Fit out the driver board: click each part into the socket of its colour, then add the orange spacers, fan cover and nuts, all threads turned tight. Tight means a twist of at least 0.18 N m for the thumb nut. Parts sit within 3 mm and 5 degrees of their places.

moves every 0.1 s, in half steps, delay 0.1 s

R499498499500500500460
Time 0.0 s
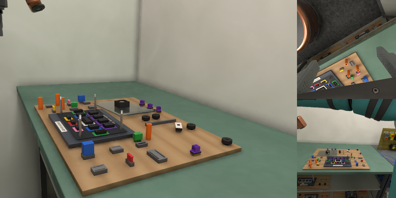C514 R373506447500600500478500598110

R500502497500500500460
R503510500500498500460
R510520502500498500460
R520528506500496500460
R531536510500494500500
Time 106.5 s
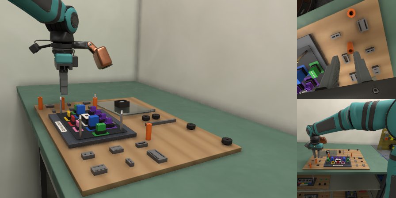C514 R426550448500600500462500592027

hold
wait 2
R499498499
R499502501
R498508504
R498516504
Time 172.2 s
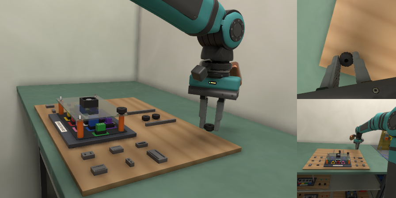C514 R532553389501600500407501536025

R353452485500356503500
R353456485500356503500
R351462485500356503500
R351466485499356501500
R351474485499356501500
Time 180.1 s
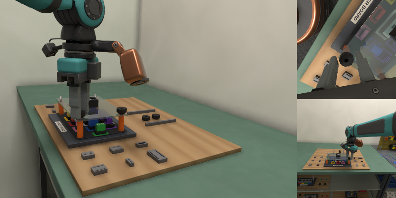C514 R457547382500600500508500600034

R497498497500354500500
R499498499500354500500
R499498499500352500500
R499498499500352500500
R499498499500352500500
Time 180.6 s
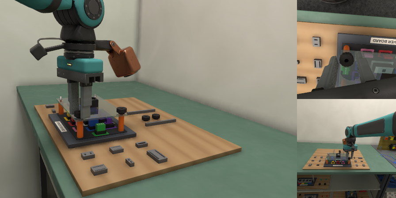C514 R457547382500600499419500559034

R499498499500352500500
R499498499501352501500
R499498499501352501500
R499498499501352501500
R499498499500378500500
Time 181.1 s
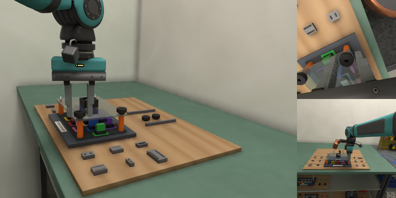C514 R457547382500600500408500461034

R499498499500422500500
R499498499500464500500
hold
R499498499500498500480
hold
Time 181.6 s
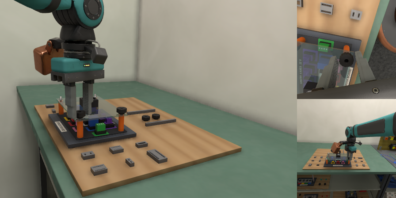C514 R457547382500600500443500418034

hold
hold
R499496499500526500500
R499496499500568500500
R499496499500612500500
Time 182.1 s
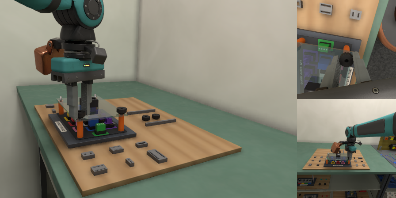C514 R457547382500600500438500422024

R499496499500636500500
R499496499500646500500
R499496499500648500500
R499496499500648500500
R499496499500648500500
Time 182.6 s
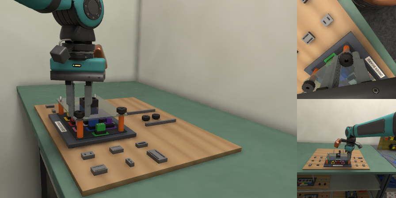C514 R456547382500600500400500503024

R499496499500648500500
R499496499500648500500
R499496499500648500500
R499496499500648500500
R499496499500648500500
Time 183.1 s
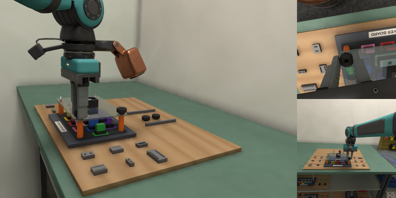C514 R456547382500600500451500587024

R499496499500648500500
R499496499500648500500
R499496499500648500500
R499496499500648500500
R499496499500648500500
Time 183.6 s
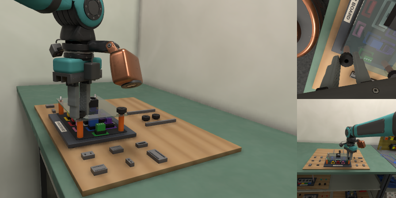C514 R456547382500600500550500587024

R499496499500648500500
R499496499500648500500
R499496499500648500500
R499496499500648500500
R499496499500622500500
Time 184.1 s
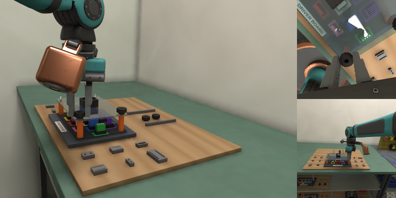C514 R456547382500600500600500502024

R499496499500580500500
hold
hold
hold
hold
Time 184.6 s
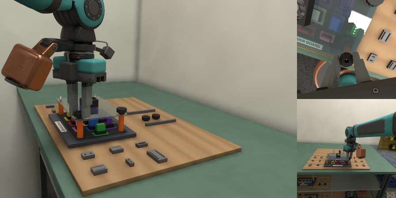C514 R457547382500600500591500458024

R499496499500500500510
R499496499500500500509
hold
hold
R499498499500492500500
R499498499500454500500
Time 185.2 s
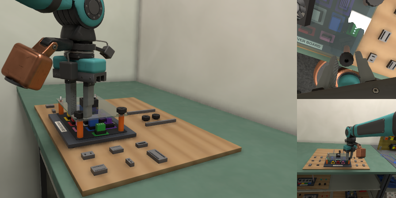C514 R457547382500600500591500458033

R499498499500410500500
R499498499501374499500
R499498499501358499500
R497498497501352499500
R499498499499352499500
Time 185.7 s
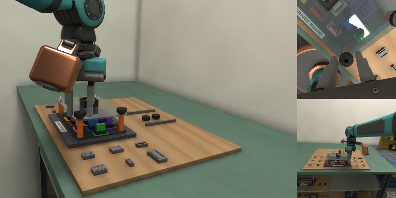C514 R457547382500600500599500514033

R499498499499352499500
R499498499499352499500
R499498499501352499500
R499496499501352499500
R499496499501352499500
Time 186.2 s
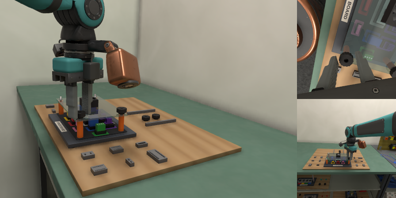C514 R457547382500600499539501592033

R499498499500352500500
R499498499500352500500
R499498499500354500500
R499498499500354500500
R497498497501354501500
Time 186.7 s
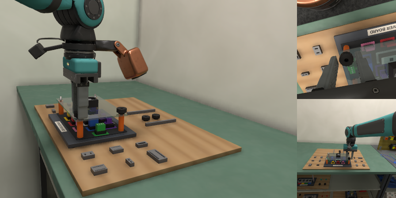C514 R457547382500600499441501581033

R499498499501352501500
R499498499501352501500
R499498499500352500500
R499498499500352500500
R499498499500352500500
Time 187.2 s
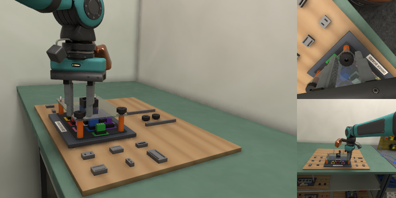C514 R457547382500600500400500492033

R499498499500360500500
R499498499500398500500
hold
hold
R499498499500496500480
